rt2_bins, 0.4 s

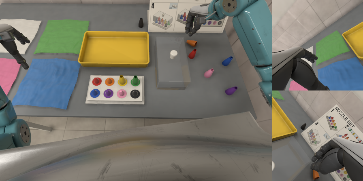R 531 -301 144, 0 0 -100, 100 9 0, 4, tips 15 38 125, 22 57 126, 4 59 126. L 482 330 182, 0 0 -100, -98 -19 0, 96, tips 15 12 123, 21 -106 124, 4 -106 125. Base. Head -9 66. Camera 118 -9 547, 40 -6 -91, -15 -99 0

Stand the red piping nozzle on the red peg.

0 118 101 112 128 128 116 123 128 119 127 126 134 126 128 135 127 128 128 128 128 128 128 0 128 128 128 128 128 128 128 128 128 128 128 128 128 128
